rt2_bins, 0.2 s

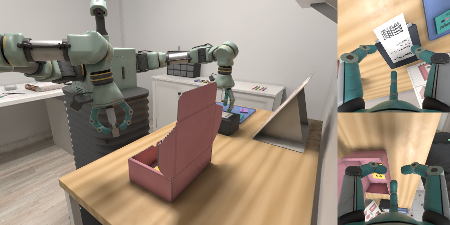R 464 -238 142, 13 9 -99, -87 48 -7, 35, tips 0 -25 133, 22 13 133, -22 13 133. L 527 286 121, 0 1 -100, -14 99 1, 86, tips 0 51 146, 44 -25 147, -44 -25 147. Base. Camera 940 -528 396, -64 70 -33, 74 68 1

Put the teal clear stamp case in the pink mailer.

0 128 129 128 128 128 128 194 128 128 128 128 128 128 128 128 128 124 163 128 128 128 128 101 128 128 128 128 128 128 128 128 128 128 128 128
